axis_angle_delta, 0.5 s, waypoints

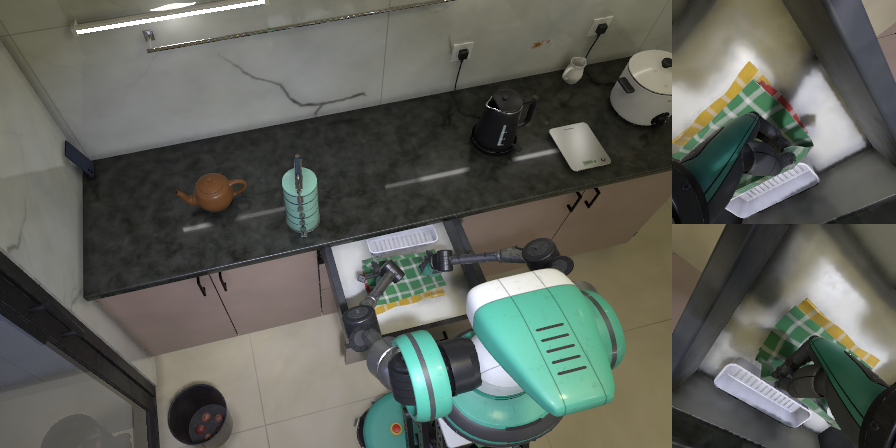R 548 -88 779, 88 0 -48, -48 1 -88, 0, tips 14 40 126, 25 46 124, 6 50 125, -10 43 56, -22 42 51. L 567 111 759, 88 0 -47, 47 1 88, 0, tips 19 -41 125, 21 -52 126, 6 -45 125, -10 -43 56, -22 -42 51. Base. Camera -264 460 2518, 50 -12 -85, -25 -97 -1

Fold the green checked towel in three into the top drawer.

right position: -4.1 0.0 -2.0; rotation: -0.05 1.00 0.03 4.5; thumb: 0.4 3.3 -1.5; index: -0.6 -1.2 -0.5; middle: -0.1 -1.3 -0.9; ring: -0.1 -0.1 0.0; little: 0.1 -0.1 0.0
left position: -3.9 0.0 -1.6; rotation: 0.00 1.00 -0.01 5.1; thumb: 0.0 -3.0 -1.4; index: -0.2 1.6 -0.7; middle: -0.2 1.2 -0.8; ring: 0.0 0.0 0.0; little: 0.1 0.1 0.1
base: 0.0 -0.1 0.0
